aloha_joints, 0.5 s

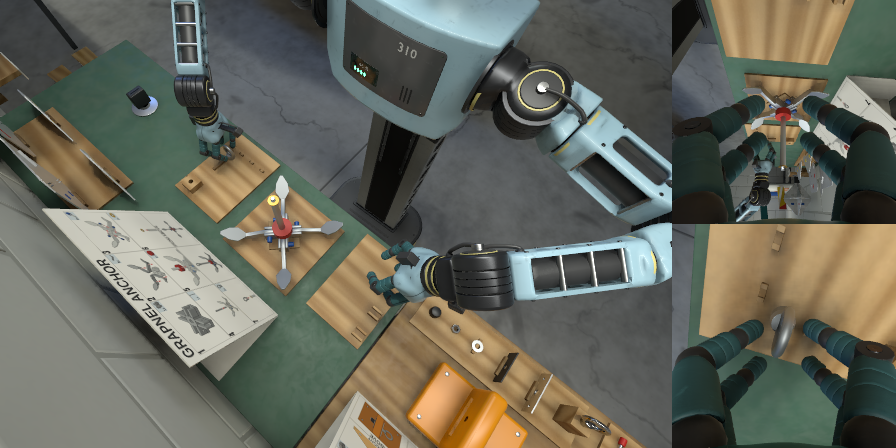R joints 51 88 -88 122 -114 60 -159, 313 -360 33, 0 0 -100, 94 34 0, 31, tips 19 -24 131, 19 23 131, -19 24 131, -19 -24 131. L joints 63 85 -64 129 -73 71 44, 369 217 238, 3 -46 -89, 100 7 0, 30, tips 18 23 131, 19 -23 131, -19 -24 131, -19 23 131. Torso joints 761. Base. Camera 561 230 843, -31 -22 -92, -63 77 3
[1.105, 1.485, -1.117, 2.251, -1.271, 1.237, 0.768, 0.27, 0.018, 0.023, 0.131, 0.019, -0.023, 0.131, -0.019, -0.024, 0.131, -0.019, 0.023, 0.131, 0.886, 1.528, -1.544, 2.130, -1.983, 1.045, -2.771, 0.28, 0.019, -0.024, 0.131, 0.019, 0.023, 0.131, -0.019, 0.024, 0.131, -0.019, -0.024, 0.131, 0.761, 0.000, 0.000, 0.000]

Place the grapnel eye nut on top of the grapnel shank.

[1.105, 1.485, -1.117, 2.252, -1.270, 1.237, 0.767, 0.27, 0.018, 0.023, 0.131, 0.019, -0.023, 0.131, -0.019, -0.024, 0.131, -0.019, 0.023, 0.131, 0.860, 1.496, -1.560, 2.094, -2.015, 1.009, -2.757, 0.29, 0.019, -0.025, 0.131, 0.019, 0.024, 0.131, -0.019, 0.024, 0.131, -0.019, -0.024, 0.131, 0.761, 0.000, 0.000, 0.000]
